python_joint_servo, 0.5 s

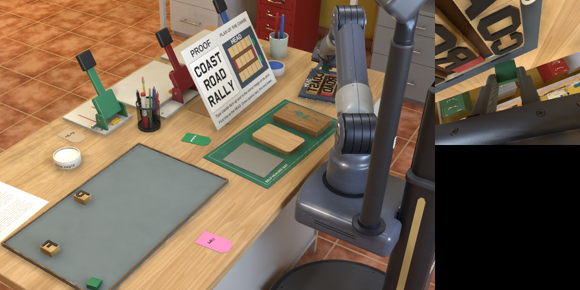R joints 57 61 63 -39 13 -121, 431 -623 59, 27 -67 -69, 96 23 15, 29. Torso joints 445. Base. Camera -410 1430 1189, 45 -69 -57, -83 -55 0
arm.servo_j([0.990, 1.057, 1.104, -0.686, 0.226, -2.118])
arm.gripper.move(0.029)
torso.move(0.445)
base.move(0.000, 0.000, 0.000)

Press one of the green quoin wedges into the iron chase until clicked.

arm.servo_j([0.995, 1.078, 1.104, -0.739, 0.208, -2.066])
arm.gripper.move(0.020)
